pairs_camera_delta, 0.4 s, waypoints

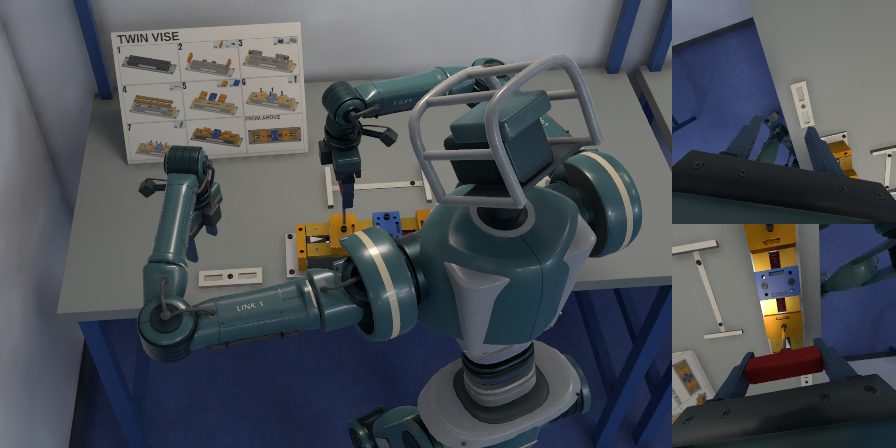R 15 -74 1660, 1 66 75, 16 74 -65, 80. L -252 35 1610, 1 65 76, 42 -69 59, 61. Base. Camera 1409, -1 -66 -75

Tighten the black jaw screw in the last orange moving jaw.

R: position x=+0 y=+1 z=+3 rotation rx=-0.3 ry=+2.6 rz=+3.8 grip=-11 | L: position x=+0 y=+0 z=+0 | base forward=+0 left=+0 turn_left=+0.0
